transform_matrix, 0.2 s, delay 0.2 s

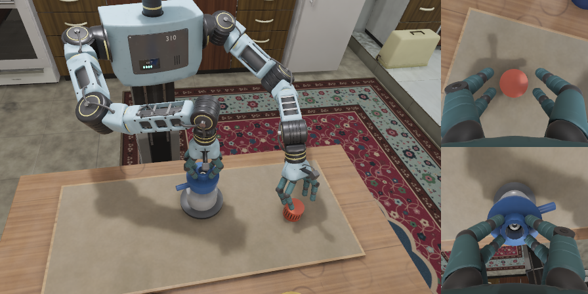R 515 11 177, 0 0 -100, -30 -95 0, 30, tips 20 -23 130, 19 24 131, -19 24 131, -19 -23 131. L 664 272 102, 48 3 -88, 6 -100 0, 62, tips 19 39 131, 19 -39 131, -19 -39 131, -19 39 131. Base. Camera 1034 -204 883, -61 31 -73, 38 92 7
right matrix: 0.952 -0.305 -0.001 0.515 -0.305 -0.952 0.001 0.011 -0.001 -0.001 -1.000 0.177; gripper: 0.030; thumb: 0.020 -0.023 0.130; index: 0.019 0.024 0.131; middle: -0.019 0.024 0.131; ring: -0.019 -0.023 0.131
left matrix: 0.874 0.058 0.482 0.664 0.052 -0.998 0.027 0.272 0.483 0.002 -0.876 0.102; gripper: 0.062; thumb: 0.019 0.039 0.131; index: 0.019 -0.039 0.131; middle: -0.019 -0.039 0.131; ring: -0.019 0.039 0.131
base: 0.000 0.000 0.000

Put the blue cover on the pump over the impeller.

right matrix: 0.947 -0.323 -0.002 0.515 -0.323 -0.947 0.000 0.012 -0.002 0.001 -1.000 0.174; gripper: 0.042; thumb: 0.018 -0.028 0.130; index: 0.019 0.030 0.131; middle: -0.019 0.029 0.131; ring: -0.019 -0.029 0.131
left matrix: 0.875 0.058 0.481 0.665 0.052 -0.998 0.027 0.272 0.482 0.002 -0.876 0.102; gripper: 0.063; thumb: 0.019 0.040 0.131; middle: -0.019 -0.040 0.130
